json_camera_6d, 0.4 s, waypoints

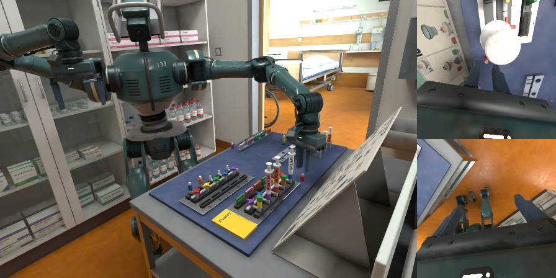R -393 -113 768, 7 93 37, -97 15 -19, 110. L 308 88 797, 7 92 38, -46 -31 83, 24. Base. Camera 465, -7 -93 -37
{"right": {"position": [-0.393, -0.113, 0.768], "rotation": [0.230, 0.346, -0.909, -0.971, 0.149, -0.189], "gripper": 0.110}, "left": {"position": [0.308, 0.088, 0.797], "rotation": [-0.885, 0.233, -0.404, -0.461, -0.305, 0.833], "gripper": 0.024}, "base": [0.000, 0.000, 0.000]}

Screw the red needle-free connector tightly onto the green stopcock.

{"right": {"position": [-0.393, -0.112, 0.768], "rotation": [0.231, 0.346, -0.909, -0.971, 0.149, -0.189], "gripper": 0.110}, "left": {"position": [0.309, 0.118, 0.808], "rotation": [-0.886, 0.232, -0.402, -0.459, -0.305, 0.835], "gripper": 0.024}, "base": [0.000, 0.000, 0.000]}
